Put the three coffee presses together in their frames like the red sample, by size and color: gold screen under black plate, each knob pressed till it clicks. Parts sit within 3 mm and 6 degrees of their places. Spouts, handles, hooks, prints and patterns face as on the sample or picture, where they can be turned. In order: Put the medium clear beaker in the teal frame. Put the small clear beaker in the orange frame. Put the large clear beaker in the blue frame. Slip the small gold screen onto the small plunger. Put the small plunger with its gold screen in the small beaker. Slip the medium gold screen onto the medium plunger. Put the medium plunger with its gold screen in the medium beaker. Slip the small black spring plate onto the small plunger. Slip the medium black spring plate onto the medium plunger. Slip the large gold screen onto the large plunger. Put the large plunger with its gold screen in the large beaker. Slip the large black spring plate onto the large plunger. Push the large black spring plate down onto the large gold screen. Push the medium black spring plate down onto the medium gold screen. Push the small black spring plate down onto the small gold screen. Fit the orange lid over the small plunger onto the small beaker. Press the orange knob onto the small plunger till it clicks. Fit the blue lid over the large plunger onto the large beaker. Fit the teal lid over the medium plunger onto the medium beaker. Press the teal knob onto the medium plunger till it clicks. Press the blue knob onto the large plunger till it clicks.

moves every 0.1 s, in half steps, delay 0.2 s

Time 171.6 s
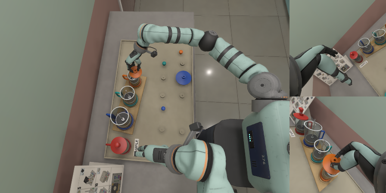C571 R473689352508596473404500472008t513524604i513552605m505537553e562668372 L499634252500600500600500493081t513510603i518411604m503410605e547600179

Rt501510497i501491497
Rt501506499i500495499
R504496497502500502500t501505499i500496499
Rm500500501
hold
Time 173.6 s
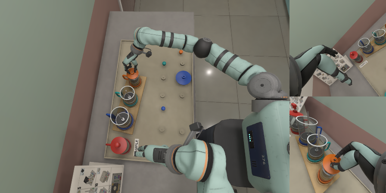C571 R469702355509593463404499473009t513524604i513553605m505537555e559674368 L499634252500600500600500493081t513510603i518411604m503410605e547600179

R504506497
Rt500505499
Rt499506498i501494498
Rt499507498i501492498m500500499
Ri501493498
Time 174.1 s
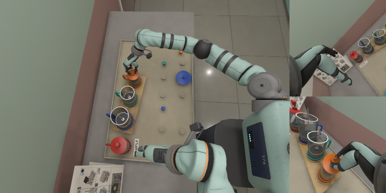C571 R470705355509593463404498473009t514524604i513553605m505537555e559676368 L499634252500600500600500493081t513510603i518411604m503410605e547600179

Rt500503500i501497500
R502496498t500499500i500501500m500500501
Ri500502500m500500501
R503494495t500498500
R503486495t500497500i500503500
R504474497t500496500i500504500
R506460499i500504500m500500501
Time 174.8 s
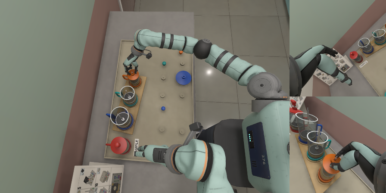C571 R470705355509593463404499473011t513522604i513555605m505537555e559676368 L499634252500600500600500493081t513510603i518411604m503410605e547600180

R511448502502498500500t500499500i500502500m500499504
R527452514504496501500t500499500i500502500m500500505
R547464529507494503500m500500505
R568482542509492503500m500500504
R581494549509490503500t500499500i500501500m500500502
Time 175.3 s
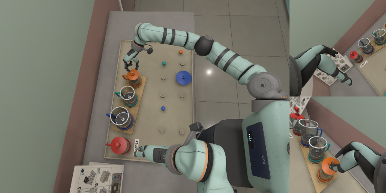C571 R472695356509593465404499472016t513519604i513559605m505537558e561671370 L499634252500600500600500493081t513510603i518411604m503410605e547600179

R586504555509490503500
R586512553511490502500t500499500i500501500m500500501
R583518551513488504500
R583522551513486504500t500499500
R583526551513488504500
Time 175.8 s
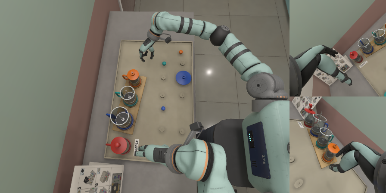C571 R493695371508596475407498464018t513518604i513561605m505537562e581670382 L499634252500600500600500493081t513510603i518411604m503410605e547600179

R581530551511488504500t500499500i500501500
R581532551511488504500
R581536549511488504500t500499500
R579540548511488504500
R577544548511488504500t500499500
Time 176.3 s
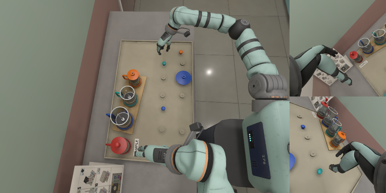C571 R515703386505599487412499453019t513517604i513562605m505537562e603668387 L499634252500600500600500493081t513510603i518411604m503410605e547600179

R575550547511490504500
R572556545511490504500
R563558538509492503500
R547558529507494503500
R529546516
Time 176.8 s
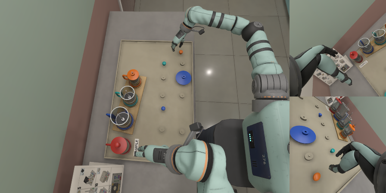C571 R536717399501600497417499444020t513517604i513562605m505537562e619674386 L499634252500600500600500493081t513510603i518411604m503410605e547600179

R513530504
R504514499
hold
hold
R504504497t500501500i500499500
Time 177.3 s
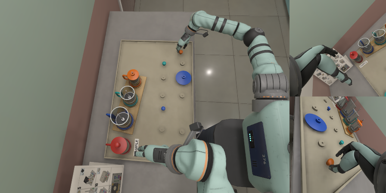C571 R542729404500600500419500442020t513517604i513562605m505537562e623681384 L499634252500600500600500493081t513510603i518411604m503410605e547601179

R504514499t500504500i500496500
R504516499t500501500i500499500
R502514498t500506499i500494499m500500499
R502508498t500501500i500498500m499500500
Rt500504500i500496500
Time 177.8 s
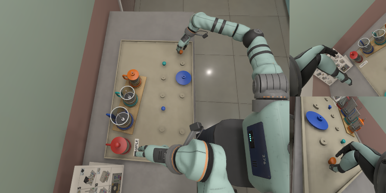C571 R543732404500600500419500442017t513519604i513560605m505537562e623683384 L499634252500600500600500493081t513510603i518411604m503410605e547600179

R502498498i500497501
Rt500503500i500496500
Rt499500500i500499500m501500500
R502494498t500507499i501492498m501500499
R502486498t501513497i502487496m501500497
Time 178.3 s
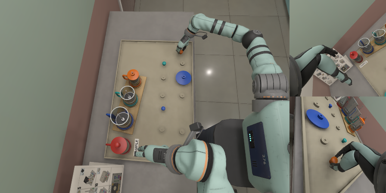C571 R543733404500600500419500442011t513522604i513556606m505536562e622684384 L499634252500600500600500493081t513510603i518411604m503410605e547601179

R502474498t501516495i502484494
R497458494i502485495m500500497
R488444488t502516495i502485495m500500497
R471434474
R453428463m500500497
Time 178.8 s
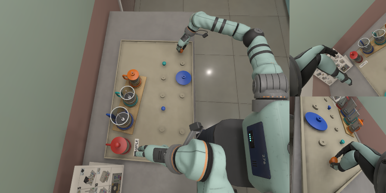C571 R542728404500600500419500442008t513524604i513553605m506537559e623681384 L499634252500600500600500493081t513510603i518411604m503410605e547601179

R438430454
R429436449500500500500
R426444447m500500498
R426448443
R424452442
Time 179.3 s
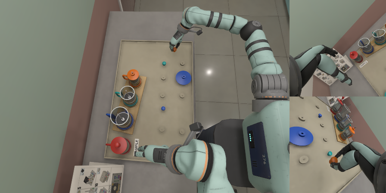C571 R528711394501600500419501442008t513524604i514553605m506537556e614671387 L499634252500600500600500493081t513510603i518411604m503410605e547601179

R422456442m500501498
R419460440
R417462441
R417466439
R417468437
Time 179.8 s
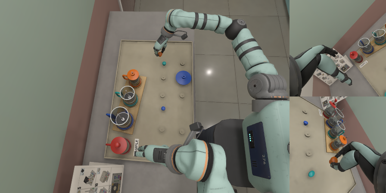C571 R505699379501600500419501442008t513524604i514553605m506537553e594667386 L499634252500600500600500493081t513510603i518411604m503410605e547600179

R415472437
R415478437
R421484440
R432492446
R455502461
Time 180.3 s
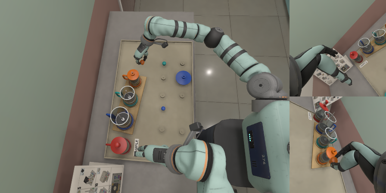C571 R481691363501600500419501442009t513524604i514553605m506538553e568668376 L499634252500600500600500493081t513510603i518411604m503410605e547600179

R476508478
R490506489
hold
hold
hold
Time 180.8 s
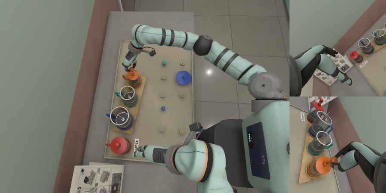C571 R470692354500600500419500442009t513525604i514553605m506538553e557668368 L499634252500600500600500493081t513510603i518411604m503410605e547600180

R502502498
R502506498
R502506498
R501506496
R501506496
